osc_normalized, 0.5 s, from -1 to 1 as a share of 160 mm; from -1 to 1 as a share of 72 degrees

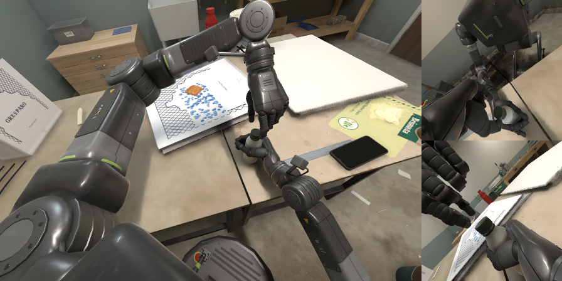R 442 159 828, -14 98 -12, 99 14 0, 0, tips 16 42 120, 20 52 122, 5 36 116, -12 44 117, -28 84 110. L 444 111 926, 0 0 -100, 71 71 0, 30, tips 15 -16 124, 15 -78 125, 6 -43 74, -10 -40 66, -21 -39 60. Camera 156 45 1238, 48 38 -79, 51 -85 -10

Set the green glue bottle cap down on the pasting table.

[0.000, 0.000, 0.000, 0.000, 0.000, 0.000, 1.00, 0.000, 0.000, 0.000, -0.003, -0.002, -0.002, -0.005, 0.010, 0.004, 0.000, 0.000, 0.000, 0.000, 0.000, 0.000, 0.013, 0.002, -0.057, 0.000, 0.000, 0.000, 0.38, 0.000, 0.000, 0.000, 0.000, 0.000, 0.000, 0.000, 0.000, 0.000, 0.000, 0.000, 0.000, 0.000, 0.000, 0.000]
